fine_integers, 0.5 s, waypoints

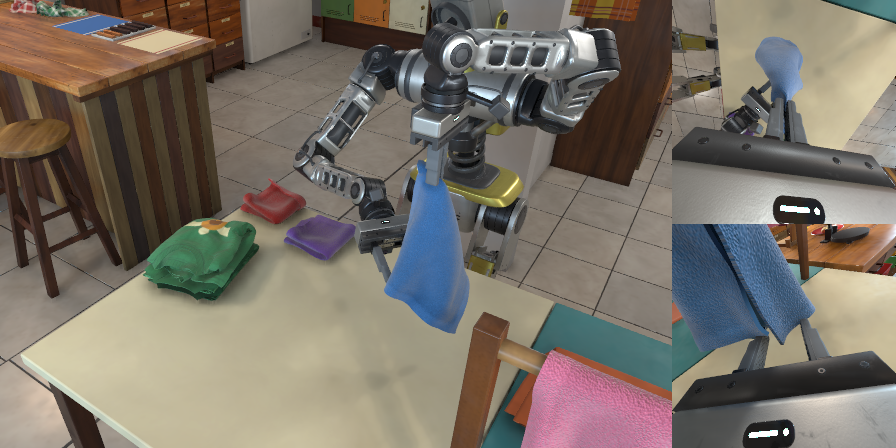R 526 123 975, 59 75 -30, 79 -62 0, 45. L 518 164 1195, 0 0 -100, 100 2 0, 4. Base. Camera 1286 509 1659, -68 -48 -56, -58 81 1
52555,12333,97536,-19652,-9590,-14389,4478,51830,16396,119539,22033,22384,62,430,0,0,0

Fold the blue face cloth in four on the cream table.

52639,12975,97155,-19652,-9589,-14389,1840,51828,16393,119553,21992,22425,63,0,17,-4,-5
